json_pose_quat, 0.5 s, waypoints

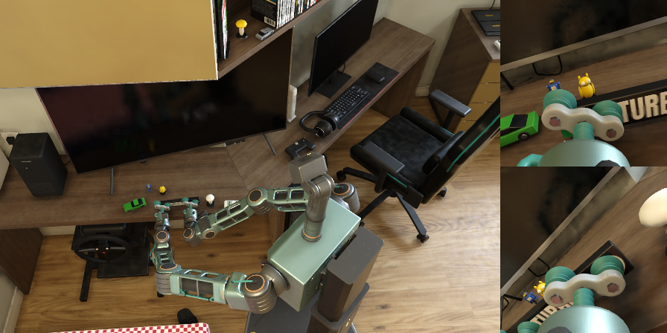R 673 22 808, 76 -65 -2, -57 -65 -50, 0. L 756 117 809, 76 -66 -1, -57 -65 -49, 0. Camera -314 716 2515, 42 -47 -78, -75 -66 0
{"right": {"position": [0.673, 0.022, 0.808], "rotation": [0.063, 0.581, -0.413, 0.699], "gripper": 0.000}, "left": {"position": [0.756, 0.117, 0.809], "rotation": [0.070, 0.580, -0.410, 0.700], "gripper": 0.000}}

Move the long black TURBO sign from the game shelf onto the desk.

{"right": {"position": [0.673, 0.022, 0.791], "rotation": [0.057, 0.583, -0.404, 0.702]}, "left": {"position": [0.756, 0.117, 0.793], "rotation": [0.057, 0.575, -0.406, 0.708]}}
